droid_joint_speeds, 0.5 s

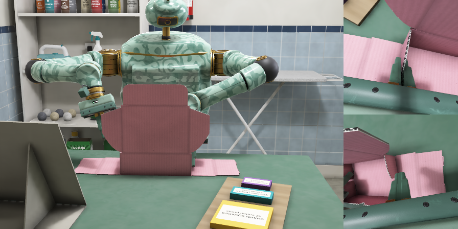R joints 101 52 -86 110 102 -80 80, 570 -183 112, 37 28 -89, 10 -96 -26, 0. L joints 108 26 -114 108 69 -79 120, 586 94 25, 61 -1 -79, -2 -100 0, 2. Torso joints 231. Base. Camera 1890 57 500, -97 -2 -24, -2 100 0

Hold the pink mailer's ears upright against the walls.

[-0.32, 0.20, 0.19, -0.09, 0.18, 0.52, -0.70, 1.00, 0.05, 0.57, -0.10, 0.23, -0.21, 0.29, -0.32, 1.00, 0.001, 0.000, 0.000, 0.000]
